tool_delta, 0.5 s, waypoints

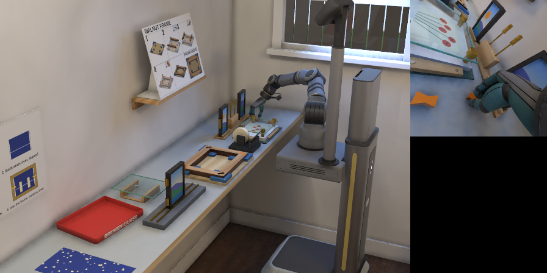R 277 1085 3028, 0 100 0, -94 0 -33, 7, tips 13 29 104, 17 48 105, 3 48 105. Base. Camera 1102, 0 37 93, 100 0 0

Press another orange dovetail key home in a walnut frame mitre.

R504503421501500511493t501506498i500496499m500497499 B500500500
